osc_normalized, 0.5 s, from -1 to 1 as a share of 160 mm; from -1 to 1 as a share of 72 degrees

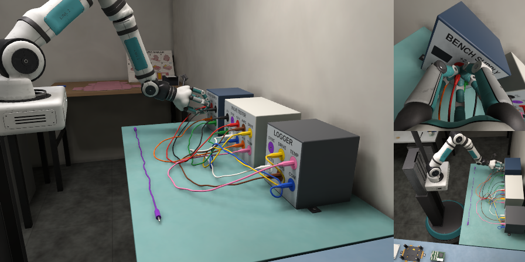R 706 191 112, 93 -9 -37, -20 -94 -28, 5, tips 0 -8 142, 8 -2 141, 5 8 142, -7 12 144, -12 -6 144. Base. Camera 217 -1003 393, 33 90 -29, 94 -35 -1

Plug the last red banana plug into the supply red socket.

[0.080, -0.007, 0.007, -0.007, -0.062, 0.001, 0.68, -0.006, 0.008, -0.008, 0.000, 0.000, 0.000, -0.030, 0.007, -0.020, 0.045, 0.036, 0.010, 0.021, -0.061, 0.010, -0.002, 0.000, 0.000]
